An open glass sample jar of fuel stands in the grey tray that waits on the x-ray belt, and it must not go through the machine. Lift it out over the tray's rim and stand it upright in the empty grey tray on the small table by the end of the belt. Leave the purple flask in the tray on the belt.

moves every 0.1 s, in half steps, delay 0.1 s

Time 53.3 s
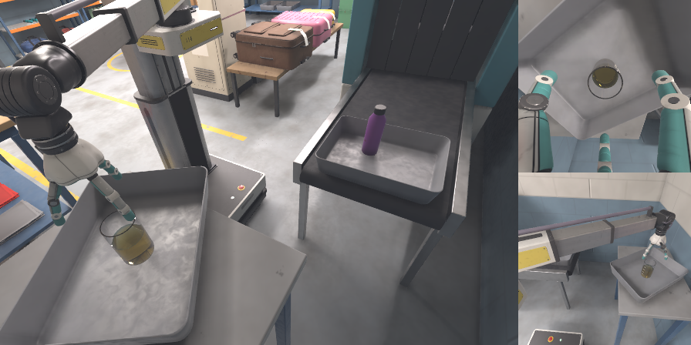C543 R409599339500600500585500553142t500418647i571541647m429541647e408538364

hold
hold
hold
hold
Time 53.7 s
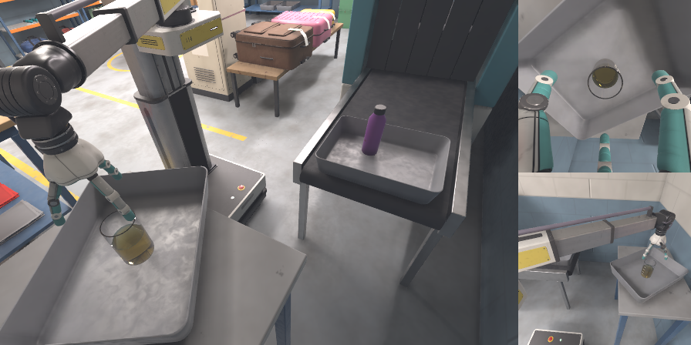C543 R409599339500600500585500553142t500418647i571541647m429541647e408538364

hold
hold
hold
hold
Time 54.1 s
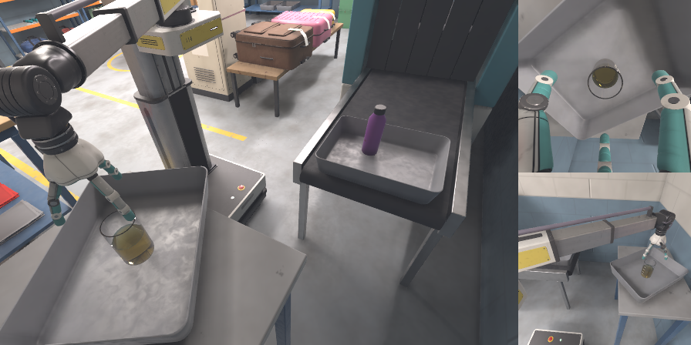C543 R409599339500600500585500553142t500418647i571541647m429541647e408538364

done
